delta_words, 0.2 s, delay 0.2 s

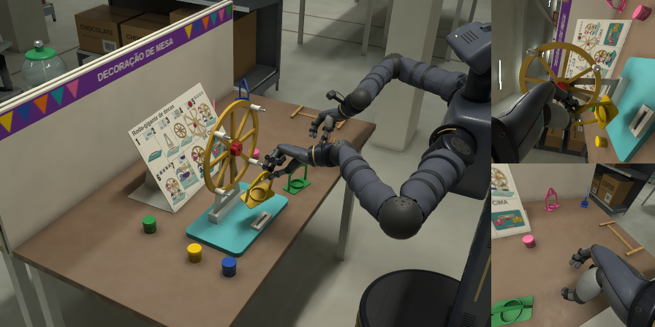R 262 932 1623, -40 89 -24, -33 10 94, 50, tips 15 14 124, 24 79 126, 6 79 125, -10 40 66, -21 39 60. L 74 841 1251, -70 69 -18, 57 40 -72, 0, tips 16 -39 124, 25 -53 126, 6 -54 125, -10 -43 56, -22 -42 51. Base. Camera 1049, 0 54 84, 100 0 0

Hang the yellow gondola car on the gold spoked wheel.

R right 0 open 1t499500500i500501500m500500500r500500500l500500499 L right 39 up 68 away 69 tipnear 10 ccw 11 tipright 7t508461478i493524488m499520488r500500500l500500500 B500500500
